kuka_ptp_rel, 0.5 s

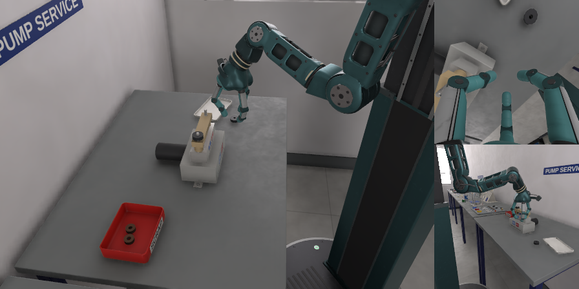R joints 73 3 106 26 -78 140, 232 -331 118, 0 1 -100, -85 52 0, 42, tips 0 -29 152, 26 15 153, -26 15 153. Torso joints 824. Base. Camera 643 434 687, -33 -71 -62, -90 44 -3

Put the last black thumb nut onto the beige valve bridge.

PTP_REL {A1 10.18, A2 11.16, A3 -27.16, A4 6.10, A5 10.48, A6 -15.04}
GRIP(42.2)
